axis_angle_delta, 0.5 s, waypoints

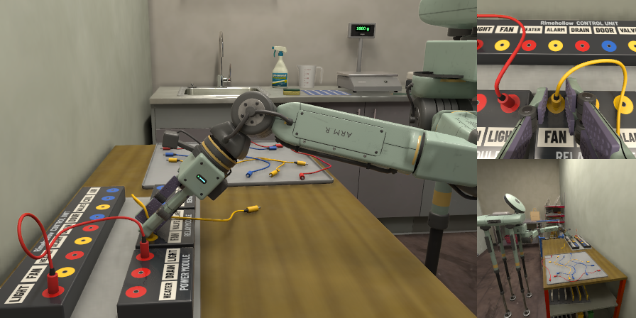R 852 243 72, 70 0 -71, 0 -100 0, 23. Base. Camera 768 894 357, -9 -96 -27, -100 9 0

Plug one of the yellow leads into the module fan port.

position: -0.2 0.0 0.8; rotation: -0.18 -0.38 -0.91 0.3; gripper: 0.8
base: 0.0 0.0 0.0
